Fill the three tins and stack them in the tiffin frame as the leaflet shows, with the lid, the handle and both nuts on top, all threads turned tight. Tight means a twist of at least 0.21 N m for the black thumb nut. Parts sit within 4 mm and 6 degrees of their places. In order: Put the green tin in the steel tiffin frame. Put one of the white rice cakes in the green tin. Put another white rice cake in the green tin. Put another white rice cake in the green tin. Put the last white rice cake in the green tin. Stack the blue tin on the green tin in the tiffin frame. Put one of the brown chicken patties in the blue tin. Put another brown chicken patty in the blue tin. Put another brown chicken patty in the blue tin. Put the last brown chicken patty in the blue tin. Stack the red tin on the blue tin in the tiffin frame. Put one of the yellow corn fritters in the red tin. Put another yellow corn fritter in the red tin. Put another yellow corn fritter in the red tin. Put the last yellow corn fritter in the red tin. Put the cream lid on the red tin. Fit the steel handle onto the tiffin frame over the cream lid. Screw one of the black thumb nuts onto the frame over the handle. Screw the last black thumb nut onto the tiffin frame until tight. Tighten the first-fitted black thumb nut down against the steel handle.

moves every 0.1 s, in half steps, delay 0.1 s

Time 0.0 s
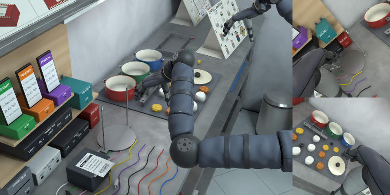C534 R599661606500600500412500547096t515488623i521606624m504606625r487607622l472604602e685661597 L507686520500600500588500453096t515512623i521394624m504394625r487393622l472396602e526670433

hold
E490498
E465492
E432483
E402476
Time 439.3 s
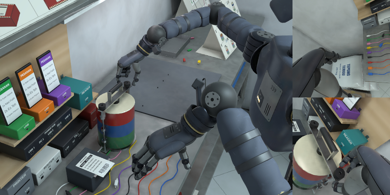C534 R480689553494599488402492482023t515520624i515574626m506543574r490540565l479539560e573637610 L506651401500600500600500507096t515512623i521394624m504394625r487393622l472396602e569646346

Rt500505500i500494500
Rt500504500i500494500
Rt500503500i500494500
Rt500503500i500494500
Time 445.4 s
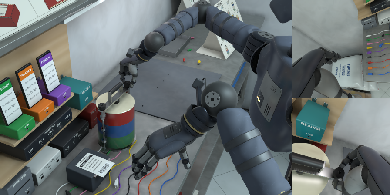C534 R481689553494599488416502555019t516523624i515568626m507545562r490543556l478542551e562635605 L507651401500600500600500507096t515512623i521394624m504394625r487393622l472396602e569646345

R499500499504406513500t499499500i499503500m500500506r500498507l501498506
R500498500504414513500m499500506r500500504l501500503
R500498503504422513500m499499505r500500503l500500503
R499498501503426511500i500499500m500499504r500500502l500500502
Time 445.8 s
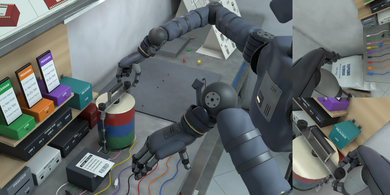C534 R481689552494599488401493491022t515521624i515573625m506544571r490541563l479540557e573638610 L506651401500600500600500507096t515512623i521394624m504394625r487393622l472396602e569646345

R497498500503430508500m500500502r500500502
R497498500503432508500
R499498501504432510500m500500501r500499501l501500501
R500500500504428510500r500499501
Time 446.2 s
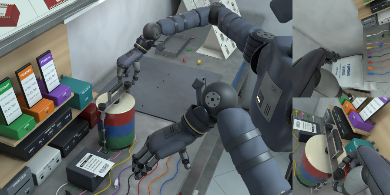C534 R481689553494599488419489442021t515521624i515572625m506544574r490541565l478540558e572638609 L506651401500600500600500507096t515512623i521394624m504394625r487393622l472396602e569646345

R499500499504424510500l500499501
R500500500506418511500
R500500500506414511500
R499500499503430508500
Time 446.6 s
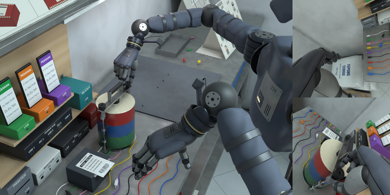C534 R481689553493599489466487407021t515521624i515572625m506543574r490540566l478539560e562640605 L506651401500600500600500507096t515512623i521394624m504394625r487393622l472396602e569646345

R500500497503454506500
R501500499503476503500
hold
hold
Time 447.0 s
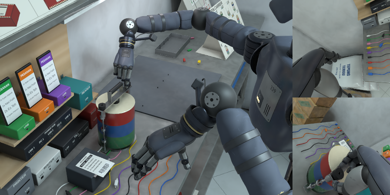C534 R481689552493599488497488401021t515521624i515572625m506543574r490540566l478539560e557641602 L506651400500600500600500507096t515512623i521394624m504394625r487393622l472396602e569646345

Rt500504500i500496500
Ri500495500
Rt500504500i500495500
Rt500504500i500495500
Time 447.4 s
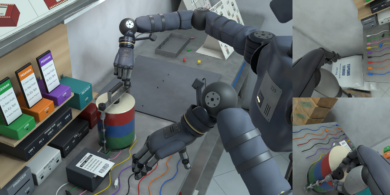C534 R481689552493599488496488401016t515524624i515568625m506543574r490540566l478539560e557641602 L506651401500600500600500507096t515512623i521394624m504394625r487393622l472396602e569646345

Rt500499500i500495500
Ri500494500
Rt500504499i500496499
Rt501511498i502491497m500500498r500500498l501501498
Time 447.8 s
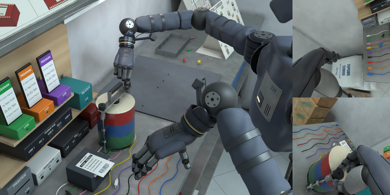C534 R481689552493599488496488401015t515524624i515565626m506543574r490540566l478539560e557641602 L506651400500600500600500507096t515512623i521394624m504394625r487393622l472396602e569646345

R500500503t501517496i502486495m500500497r500500497
Ri502485495m500500497r500500497l501501497
R501500501500502500500t502515496m500500497r500500497e503492503
R500500500499516499500i503484495m500500497r500500497l500500498
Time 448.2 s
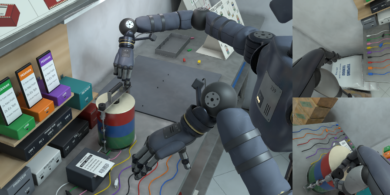C534 R481689552493599488496488401012t514527624i515564625m507544571r490540563l479540557e557640603 L506651401500600500600500507096t515512623i521394624m504394625r487393622l472396602e569646345

R500500500499532496500t502512497i502487496m500500497r500500497l500500498
R501500501497544494500t502514496i502485495m500500497r500500497l500500498
R501498501496550493500t503513497i501487496m500500497r500501497l500501498
R501498501496534496500t505511498i502489497m500500497l500501498
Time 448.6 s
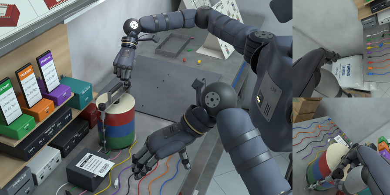C534 R481689553494599488471487405012t512527624i515564625m507544567r490540559l479540554e563640606 L506651401500600500600500507096t515512623i521394624m504394625r487393622l472396602e569646345

Rt506512497i502487496m500500497r500501498l500501498
Rt507514497i502486496r500501498l500501498
Rt506515496i502485495m500501498
Rr499501499
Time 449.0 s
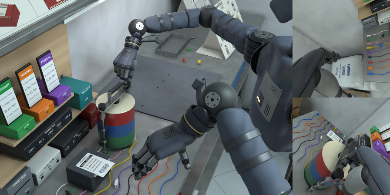C534 R481689553494599488461486409012t513527624i516564625m507544563r490542556l478542551e565640607 L506651400500600500600500507096t515512623i521394624m504394625r487393622l472396602e569646345

Rr499502499
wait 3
R501500501499516499500t507515496
R501500501499534496500
R503498503497546494500
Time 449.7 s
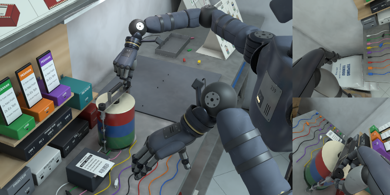C534 R481689553494599488454486412011t513528624i516563625m507545563r490543555l478542551e567640608 L506651400500600500600500507096t515512623i521394624m504394625r487393622l472396602e569646345

R501498501497552494500
R501498501497534497500
R501498501499512499500
Rt508514497i501486496
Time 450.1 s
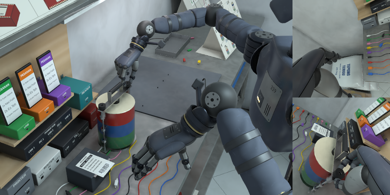C534 R481689553494599488431487429011t513528624i516563625m507545563r490543555l478542551e571639609 L506651400500600500600500507096t515512623i521394624m504394625r487393622l472396602e569646345

hold
Rt507511498i501489497
Rt502504499i501496499
Rt499499500i501500500
